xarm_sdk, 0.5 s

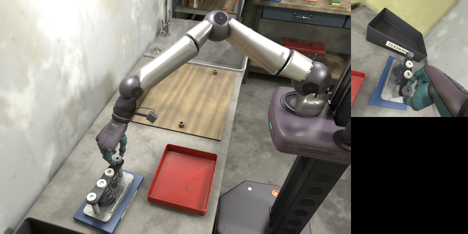R 643 295 990, 0 0 -100, 42 91 0, 13, tips 12 26 125, 16 63 125, 7 45 70, -10 41 62, -22 41 56. Base. Camera 357 810 1697, 13 -72 -68, -98 -20 1
arm.set_servo_cartesian([643.5, 294.5, 989.5, 179.8, 0.1, 155.2])
arm.set_gripper_position(113)
arm.move_thumb(12.4, 26.1, 124.6)
arm.move_index(16.5, 63.2, 124.7)
arm.move_middle(6.8, 44.6, 70.1)
arm.move_ring(-9.8, 41.4, 62.2)
arm.move_little(-21.8, 40.7, 56.1)
base.move(0.0, 0.0, 0.0)

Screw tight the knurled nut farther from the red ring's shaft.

arm.set_servo_cartesian([643.0, 294.4, 990.2, 179.8, 0.1, 155.2])
arm.set_gripper_position(157)
arm.move_thumb(5.8, 23.7, 124.7)
arm.move_index(24.4, 67.0, 124.7)
arm.move_middle(6.8, 44.6, 70.2)
arm.move_ring(-9.8, 41.4, 62.4)
arm.move_little(-21.5, 40.7, 56.1)
